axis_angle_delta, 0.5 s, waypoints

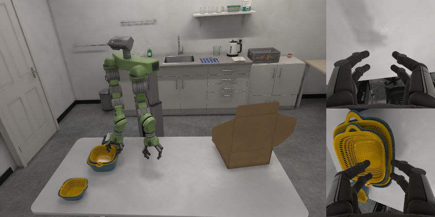R 425 284 140, 25 -23 -94, -67 66 -34, 45, tips 18 -31 146, 18 30 146, -18 30 146, -18 -29 146. L 297 582 188, 0 9 -100, -61 79 7, 51, tips 19 34 147, 18 -34 146, -18 -34 146, -18 34 146. Base. Camera 926 1457 1102, -57 -67 -47, -74 67 -6

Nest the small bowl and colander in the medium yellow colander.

right position: -0.4 -6.4 3.3; rotation: 0.97 0.20 0.12 5.4; gripper: 4.7; thumb: 0.0 0.0 0.1; index: 0.0 0.1 0.1; middle: 0.0 0.2 0.1; ring: 0.0 -0.2 0.0
left position: 9.9 -7.9 -0.9; rotation: -0.18 -0.11 0.98 24.7; gripper: 5.2; thumb: 0.0 0.0 0.0; index: 0.0 -0.1 0.0; middle: 0.0 0.0 0.0; ring: 0.0 0.0 0.0
base: 0.0 0.0 0.0
